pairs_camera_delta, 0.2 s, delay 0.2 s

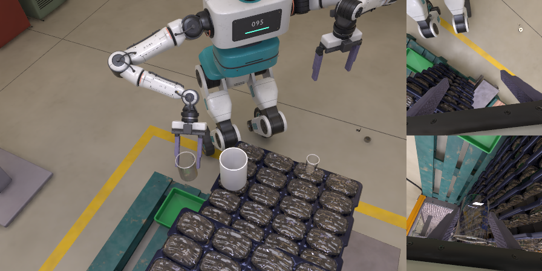R -60 112 1339, -5 99 10, 99 6 -14, 72. L 479 -238 1289, 7 63 78, 95 -28 14, 128. Camera 1641, -7 -63 -78

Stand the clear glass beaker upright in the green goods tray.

R: position x=+2 y=+22 z=+26 rotation rx=-0.1 ry=+0.0 rz=+0.0 grip=-9 | L: position x=+2 y=+22 z=+27
